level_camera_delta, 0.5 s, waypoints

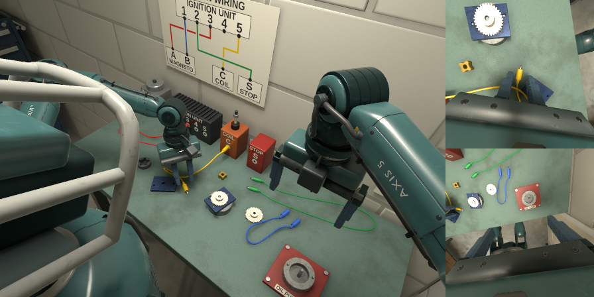R 153 379 265, 0 100 0, 80 0 -61, 110. L -95 616 500, 10 97 -23, -93 1 -36, 28. Base. Camera 665, 2 70 71, 100 -3 0

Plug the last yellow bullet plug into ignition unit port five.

R500500500 L499515500500499500495 B500500500
